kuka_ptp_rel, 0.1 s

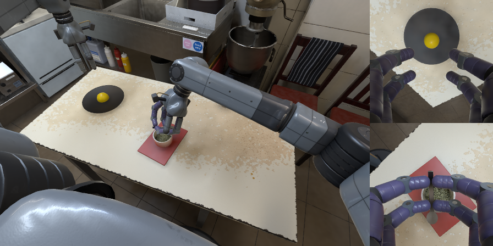R joints 73 -3 -86 81 100 -76 29, 439 311 118, -41 32 -85, 62 78 -1, 2, tips 22 -11 156, 22 11 156, -22 11 156, -22 -11 156. L joints 110 81 -112 53 -86 90 -149, 540 751 220, 0 0 -100, -50 -87 0, 56, tips 22 38 176, 22 -38 176, -22 -38 176, -22 38 176. Torso joints 639. Camera 117 35 675, 55 28 -78, 46 -89 0

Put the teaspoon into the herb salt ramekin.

R: PTP_REL {A1 -0.59, A2 -0.99, A3 -0.15, A4 -0.86, A5 -0.29, A6 0.61, A7 0.14}
R: GRIP(0.0)
L: PTP_REL {A1 0.06, A2 0.03, A3 0.02, A4 0.06, A5 -0.05, A6 0.05, A7 0.03}
L: GRIP(55.8)
